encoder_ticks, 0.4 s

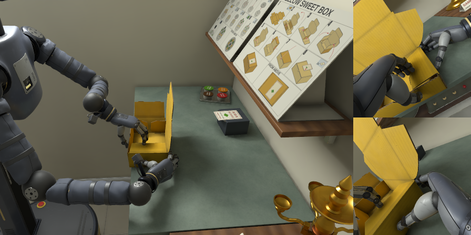R joints 23 19 3 69 92 -73 -10, 585 -182 44, -16 93 -34, 97 21 12, 96, tips 15 -12 123, 20 98 126, 4 106 125, -13 107 121, -28 104 102. L joints 50 5 -77 104 1 -88 77, 500 -118 69, 26 -14 -96, -96 9 -27, 53, tips 15 -13 124, 21 -81 125, 4 -80 125, -12 -81 122, -28 -83 110. Torso joints 722. Base. Camera 534 -965 717, 12 84 -53, 99 -12 4
2311,2260,2087,2830,3099,1217,1935,96,15,-12,123,20,98,126,4,106,125,-13,107,121,-28,104,102,2619,2108,1177,3226,2063,1044,2927,53,15,-13,124,21,-81,125,4,-80,125,-12,-81,122,-28,-83,110,722,0,0,2048

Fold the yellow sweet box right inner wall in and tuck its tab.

2311,2259,2086,2829,3098,1218,1936,96,14,-12,123,20,94,127,4,106,125,-13,107,121,-28,104,102,2620,2109,1254,3178,2225,1078,2863,36,16,-19,124,21,-80,125,5,-79,124,-12,-81,122,-28,-83,110,722,0,0,2048
